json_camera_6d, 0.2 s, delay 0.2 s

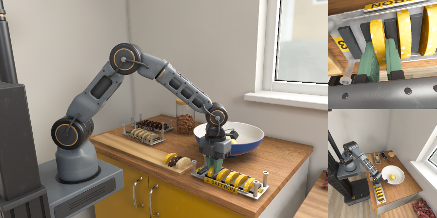R 175 201 898, 3 97 24, 74 14 -65, 14. Base. Camera 1362, -3 -97 -24
{"arm": {"position": [0.175, 0.201, 0.898], "rotation": [0.668, -0.195, 0.718, 0.744, 0.142, -0.653], "gripper": 0.014}, "base": [0.000, 0.000, 0.000]}

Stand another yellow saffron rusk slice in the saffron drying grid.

{"arm": {"position": [0.176, 0.211, 0.902], "rotation": [0.668, -0.195, 0.718, 0.744, 0.143, -0.653], "gripper": 0.020}, "base": [0.000, 0.000, 0.000]}
